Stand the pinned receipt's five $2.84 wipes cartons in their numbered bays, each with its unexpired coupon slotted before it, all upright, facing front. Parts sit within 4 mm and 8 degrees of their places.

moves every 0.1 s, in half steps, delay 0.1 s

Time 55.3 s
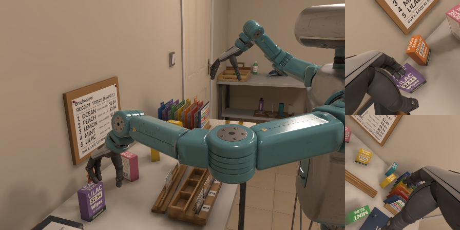C518 R558557561500600500407500536096t515488623i521606624m504606625e632548586 L451607435500600500589500455059t515490624i521416626m504417625e528560377

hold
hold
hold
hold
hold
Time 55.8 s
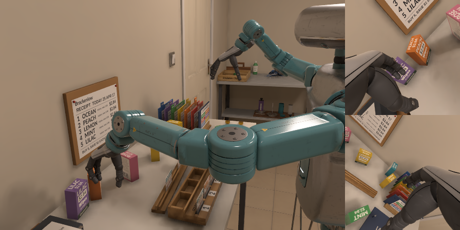C518 R558557561500600500407500536096t515488623i521606624m504606625e632548586 L451607434500600500589500455059t515490624i521416626m504417625e528560377

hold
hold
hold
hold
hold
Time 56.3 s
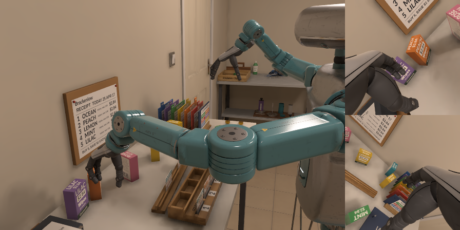C518 R558557560500600500407500536096t515488623i521606624m504606625e632548586 L451607434500600500589500455059t515490624i521416626m504417625e528560377

L498500501500498500500t500501500m500499500
L489494499500486500500t500505500i500496500m500495500
L480488495500472500500
L476486494500466500500
L476488494500468500500
L484492496501480502500
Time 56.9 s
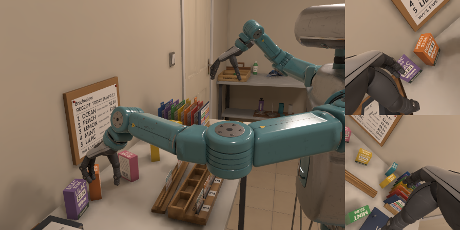C518 R558557560500600500407500536096t515488623i521606624m504606625e632548586 L448605434500600500595500467067t515494624i521413626m504412625e527559381

hold
hold
hold
hold
B504500500
B517500500
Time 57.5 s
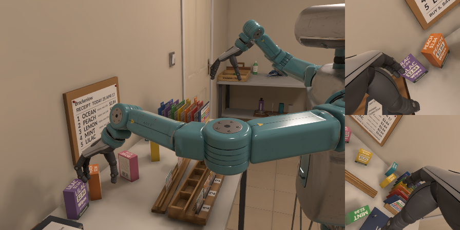C518 R558557560500600500407500536096t515488623i521606624m504606625e632548586 L445604433500600500598501479068t515495624i521412626m504412625e527559382

B533501500
B544501500
B546501500
B539501501
B524501500
